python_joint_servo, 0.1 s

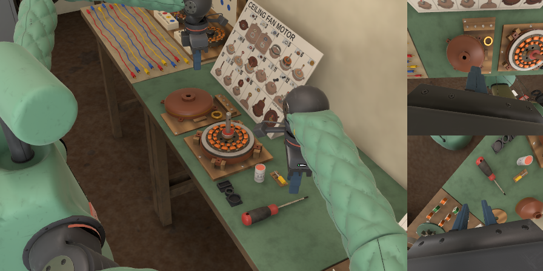R joints 120 54 -100 126 -67 91 -78, 574 -194 199, 0 0 -100, 52 86 0, 30. L joints 134 66 -120 120 110 -91 34, 617 362 184, 0 0 -100, -28 -96 0, 0. Torso joints 444. Camera 59 -757 963, 35 68 -65, 89 -46 -1
right.servo_j([2.097, 0.939, -1.741, 2.208, -1.176, 1.594, -1.353])
right.gripper.move(0.030)
left.servo_j([2.338, 1.148, -2.092, 2.102, 1.915, -1.591, 0.591])
left.gripper.move(0.000)
torso.move(0.444)

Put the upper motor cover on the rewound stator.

left.servo_j([2.327, 1.173, -2.097, 2.113, 1.894, -1.589, 0.581])
left.gripper.move(0.040)
